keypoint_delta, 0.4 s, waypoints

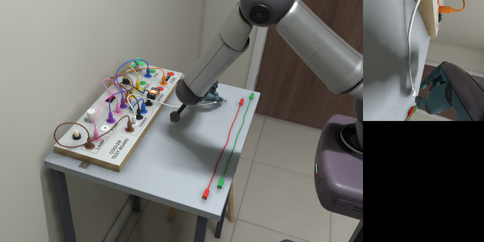R 164 686 1028, 76 56 34, -40 -2 92, 8, tips 15 30 124, 16 63 126, 7 43 74, -10 41 66, -22 39 60. Base. Camera 1534, 4 61 79, 100 -7 0

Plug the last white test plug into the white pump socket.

R501519500499501503503501495t500499500i500500500m500500500 B500500500
